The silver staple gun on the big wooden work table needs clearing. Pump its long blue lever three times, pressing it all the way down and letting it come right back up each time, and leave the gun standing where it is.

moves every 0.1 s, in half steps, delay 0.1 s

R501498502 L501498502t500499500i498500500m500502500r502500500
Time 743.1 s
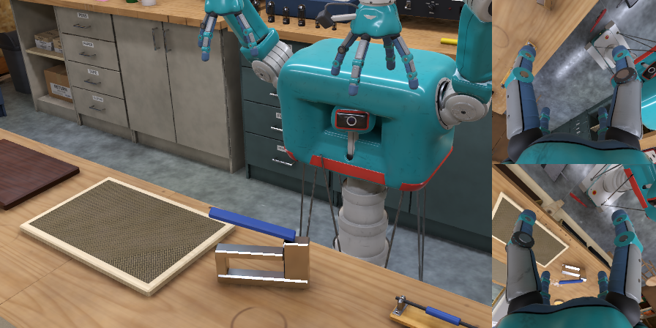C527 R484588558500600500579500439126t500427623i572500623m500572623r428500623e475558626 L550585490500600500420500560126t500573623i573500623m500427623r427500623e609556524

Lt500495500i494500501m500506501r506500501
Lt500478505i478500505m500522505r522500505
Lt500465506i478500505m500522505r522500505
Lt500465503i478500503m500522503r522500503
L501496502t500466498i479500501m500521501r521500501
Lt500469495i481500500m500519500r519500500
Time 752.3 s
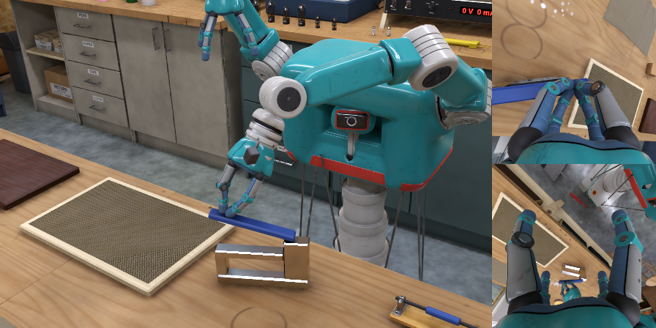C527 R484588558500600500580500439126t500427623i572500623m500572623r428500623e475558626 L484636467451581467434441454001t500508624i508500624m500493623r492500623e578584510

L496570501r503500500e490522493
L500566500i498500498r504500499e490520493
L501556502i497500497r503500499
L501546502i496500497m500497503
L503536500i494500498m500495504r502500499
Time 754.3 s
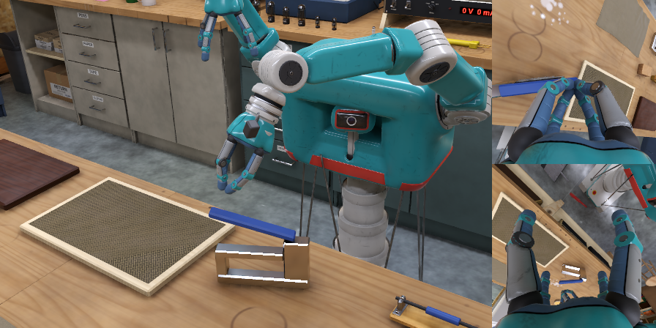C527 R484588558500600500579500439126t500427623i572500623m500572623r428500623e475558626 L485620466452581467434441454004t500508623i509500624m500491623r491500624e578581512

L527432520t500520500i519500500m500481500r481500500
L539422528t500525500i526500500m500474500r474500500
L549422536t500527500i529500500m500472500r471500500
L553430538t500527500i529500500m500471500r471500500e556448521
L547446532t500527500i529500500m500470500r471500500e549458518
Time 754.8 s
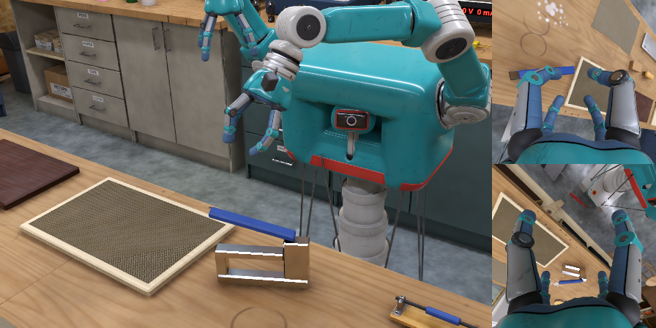C527 R484588558500600500579500439126t500427623i572500623m500572623r428500623e475558626 L495601474451581467434441454070t500543624i541500624m500460623r459500624e589569516

L535462526t500527500i529500500m500470500r471500500e537472512
L520480513t500519500i523500499m500477499r477500499e519486506
Lm500486499e507496502
Lt500505499i506500499r494500499
L500498503
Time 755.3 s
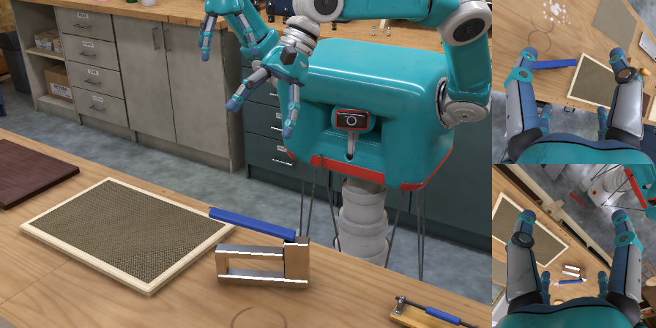C527 R484588558500600500579500439126t500427623i572500623m500572623r428500623e475558626 L500597477452581467434441453126t500571624i572500623m500427623r428500623e594565518

hold
Lt500501500
hold
hold
hold
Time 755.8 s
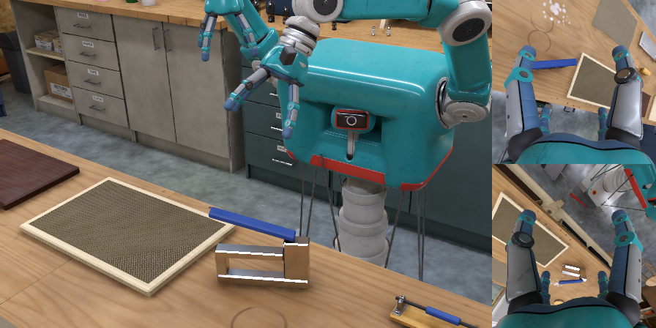C527 R484588558500600500579500439126t500427623i572500623m500572623r428500623e475558626 L500597477452581467434441453126t500573623i573500623m500427623r427500623e594565518

hold
hold
hold
hold
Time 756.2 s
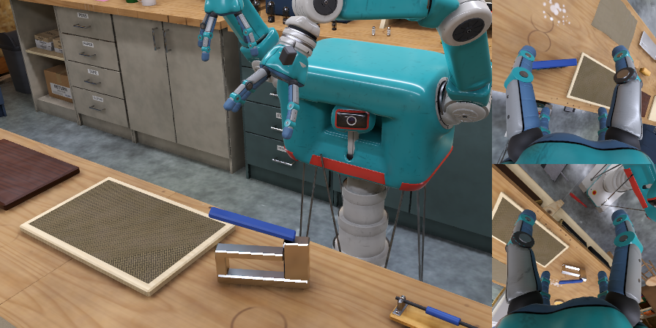C527 R484588558500600500579500439126t500427623i572500623m500572623r428500623e475558626 L500597477452581467434441453126t500573623i573500623m500427623r427500623e594565518

hold
hold
hold
hold
hold
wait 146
done
